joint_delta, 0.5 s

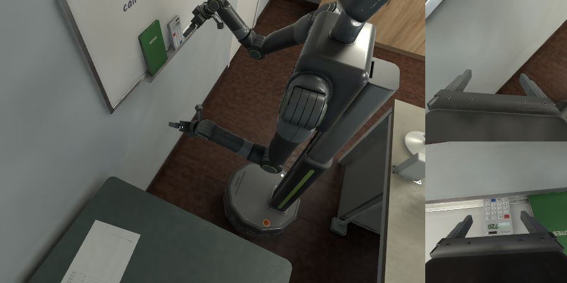R joints 41 14 95 11 -99 11, 677 -250 384, 59 0 -81, 1 100 0, 110. L joints -3 -6 104 17 -54 -64, 523 150 160, 73 -28 -63, -63 -63 -45, 110. Torso joints 856. Camera 153 753 1113, 18 -51 -84, -91 -41 6

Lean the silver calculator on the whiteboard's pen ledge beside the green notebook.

R491501519502487502500 L500500500500501500500
